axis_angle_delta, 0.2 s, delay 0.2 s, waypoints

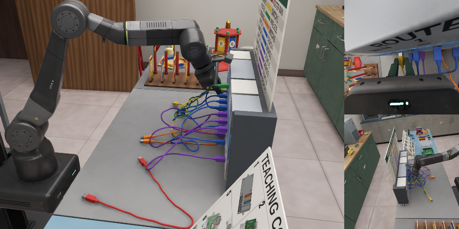R 720 168 142, 41 44 -80, -1 -87 -48, 17. Base. Camera 699 -855 591, -13 87 -48, 99 14 0

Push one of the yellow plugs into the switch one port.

position: 1.3 0.0 0.0; rotation: 0.13 -0.75 -0.65 0.2; gripper: 0.0
base: 0.0 0.0 0.0
